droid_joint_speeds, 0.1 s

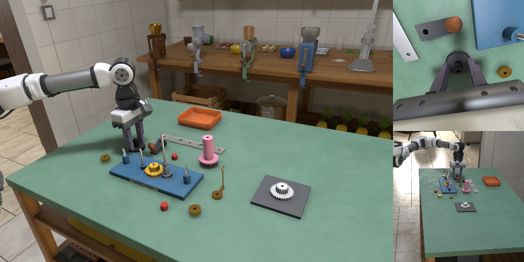R joints -52 96 83 113 81 95 38, 690 -37 22, 0 1 -100, -99 16 0, 39. Torso joints 567. Base. Camera 51 -495 458, 82 33 -47, 34 -94 -6

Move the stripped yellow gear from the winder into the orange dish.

[0.01, 0.09, -0.11, -0.02, -0.12, 0.07, -0.01, 0.65, 0.001, 0.000, 0.000, 0.00]
